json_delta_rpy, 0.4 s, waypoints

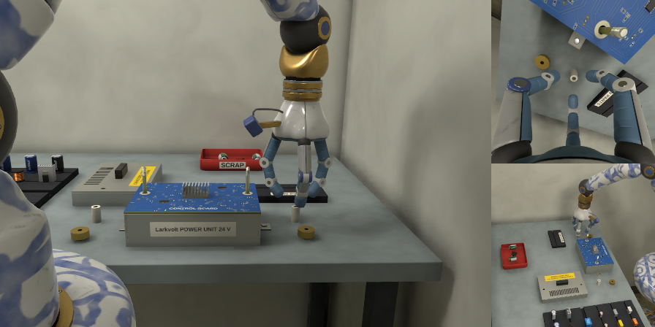R 494 -194 52, 0 0 -100, 95 30 0, 47, tips 0 -31 147, 27 16 147, -27 16 147. Base. Camera -151 -278 274, 93 25 -26, 26 -97 2

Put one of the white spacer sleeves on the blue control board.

{"arm": {"position": {"x": 1.3, "y": 1.3, "z": -15.9}, "grip": 0.24, "thumb": {"thumb_x": 0.0, "thumb_y": 6.0, "thumb_z": 0.0}, "index": {"index_x": -5.0, "index_y": -3.0, "index_z": 0.0}, "middle": {"middle_x": 5.0, "middle_y": -3.0, "middle_z": 0.0}}, "base": {"forward": -0.1, "left": 0.0, "turn_left": 0.0}}
